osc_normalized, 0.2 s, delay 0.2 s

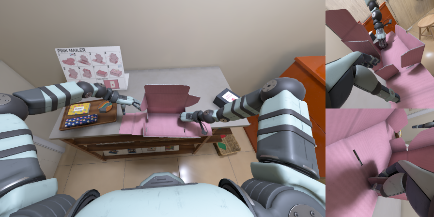R 486 -165 815, 42 -2 -91, 17 98 5, 0, tips 12 30 104, 17 39 103, 3 42 103, -10 43 101. L 497 139 928, -15 -18 -97, -14 98 -16, 81, tips 13 11 103, 16 -87 105, 3 -89 106, -11 -90 102. Base. Head -4 56. Camera 120 -3 1496, 56 -4 -83, -7 -100 0

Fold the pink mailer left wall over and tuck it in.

[0.000, 0.000, 0.000, 0.000, 0.000, 0.000, 1.00, 0.000, 0.000, 0.000, 0.000, 0.000, 0.000, 0.000, 0.000, 0.000, 0.000, 0.000, 0.000, 0.073, -0.150, 0.088, -0.048, -0.071, 0.182, -1.00, 0.000, 0.000, 0.000, 0.000, 0.000, 0.000, 0.000, 0.000, 0.000, 0.000, 0.000, 0.000, 0.000, 0.000, 0.000, 0.000, 0.000]
